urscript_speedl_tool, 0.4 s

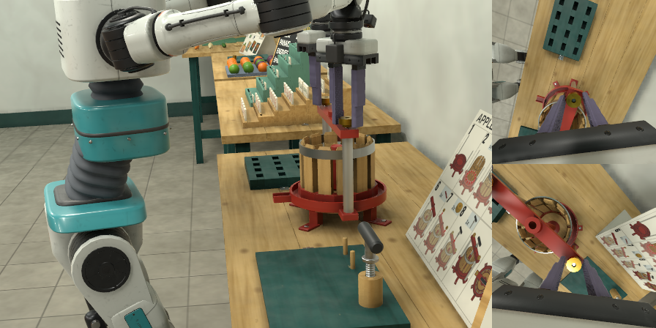R 194 304 1443, 0 100 0, 63 0 -77, 44. L 178 303 1698, 0 100 0, 86 0 51, 44. Base. Camera 554, -1 26 97, 100 5 0

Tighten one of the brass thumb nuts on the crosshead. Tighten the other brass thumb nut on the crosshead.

speedl(in_tool([0.000, 0.000, 0.000, 0.00, 0.00, -0.01]), a=5) # right
rq_move(255) # right
speedl(in_tool([-0.001, 0.000, 0.000, 0.00, 0.00, 0.01]), a=5) # left
rq_move(240) # left
set_base([0.000, 0.000, 0.000])
